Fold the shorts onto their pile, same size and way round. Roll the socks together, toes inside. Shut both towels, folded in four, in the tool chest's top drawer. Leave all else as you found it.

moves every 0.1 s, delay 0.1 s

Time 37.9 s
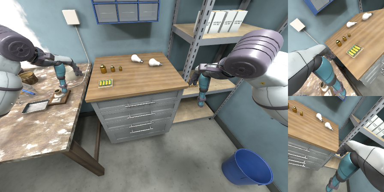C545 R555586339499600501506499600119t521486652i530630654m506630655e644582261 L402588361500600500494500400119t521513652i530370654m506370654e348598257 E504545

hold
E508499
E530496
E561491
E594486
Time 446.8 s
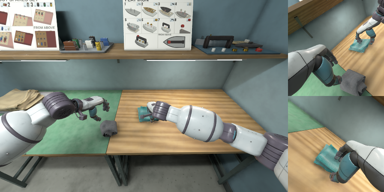C538 R508648382498598518488482598057t522519653i530596655m506596655e616601293 L433623361508598519463521409050t521477653i529407655m506407655e341598246 E500537

R500511500
R500507500
hold
Rt500500501
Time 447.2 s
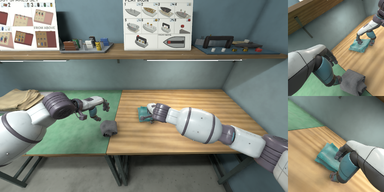C538 R508651382498598517488482598056t522520653i530596655m506596655e615602292 L433623362508598519463521409050t521477653i529407655m506407655e341599246 E500537

hold
Rt500501501i500498500m500498500
R500506501501500500500t500504500i500495500m500495500
R500506502502500500500t500505500
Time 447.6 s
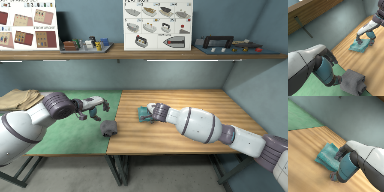C538 R508651382498599517488483598055t521520653i530596655m506596655e615602292 L433623362508598519463521409050t521477653i529407655m506407655e341599246 E500537

R500506503503500500500t500502500i500499500m500499500
R500506504503500500500t500508499i500497499m500499499
R500507504503500500500t501513498i500494499m500497499
R500507504t501518497i500491499m500496499
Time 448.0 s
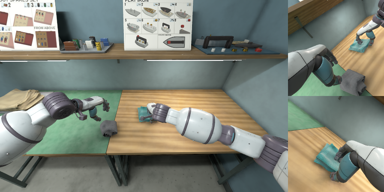C538 R508651383498598519488480597049t521523653i530592654m506592654e615602292 L433623362508598519463521409050t521477653i529407655m506407655e341599246 E500537

R500506504503500500500t501516498i500491499m500496500
R500505504503500501500t501511499i500491499m500495500
R500503503503500501500t500508499i500492499m500495500
R500503502t500506499i500492499m500495500
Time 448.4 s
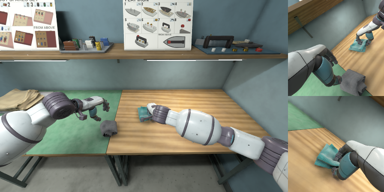C538 R508652384497597523488477597025t523540651i530584653m506585653e615604291 L433623361508598519463521409050t521477653i529407655m506407655e342599246 E500537

R500504502502500500500t500506499i500492499m500495500
R500504502502500500500t500506499
R500503501503500500500t500506499i500493499m500496500
R500504500504500500500t500507499i500493499m500496500
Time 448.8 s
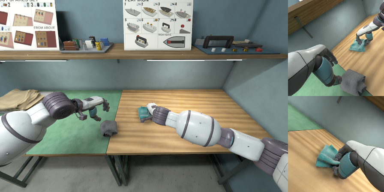C538 R508652386497596527488473596017t522543651i530579653m506581653e615605290 L433623361508598519463521409050t521477653i529407655m506407655e342599246 E500537

R500504500504500501500t500507498i500493498
R500504501503500501500t500508498i500492498m500495499e501502498
R500504501i500492498
hold
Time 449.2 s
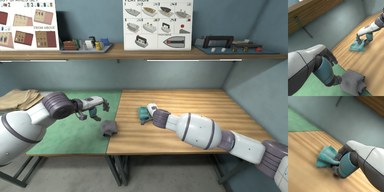C538 R507652386496595532488467594014t522544651i530578653m506579653e616606289 L433623361508598519463521409050t521477653i529407655m506407655e341598246 E500537

R500504500500500500500i500492498m500496499
Rt500508498
Rm500495499
Rt500509498i500492498
hold
Ri500491498
hold
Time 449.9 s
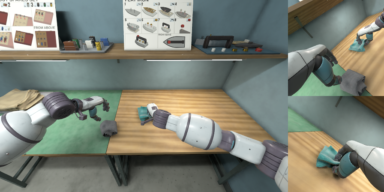C538 R507652386495594533488467594013t522544651i530577654m506578654e616606289 L433623361508598519463521409050t521477653i529407655m506407655e341598246 E500537

Rt501510497m500494499
Ri500491497
hold
Ri500490497
hold
Rt501515495i500488496m501493497
R500504500t502520493i499484495m501491497
hold
R500503500t501520493m500491497
Rt502521492i500484494m500491497
Ri500483494
R501502500
R501498500501500500500
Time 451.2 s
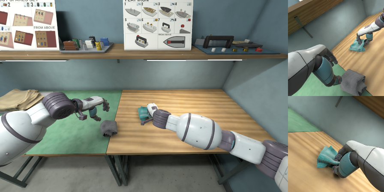C538 R507652386495594533488467594011t522545652i529576654m506576654e616606289 L433623361508598519463521409050t521477653i529407655m506407655e341598246 E500537

R500494500502500500500
R500491500503501500500
R501489499504501500500t502522492m500491497
R501488496504500501500
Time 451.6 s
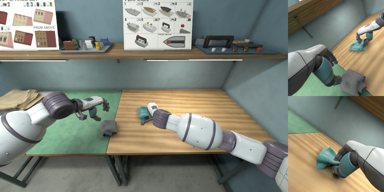C538 R507649386496593536489464593010t523545652i529575654m506575654e616606288 L433623361508598519463521409050t521477653i529407655m506407655e341598246 E500537

R501486494504500501500
R501485493504500500500i500483494e506496497
R501485493505500500500i500482494m501491496e506496497
R501485494505500501500e506498496
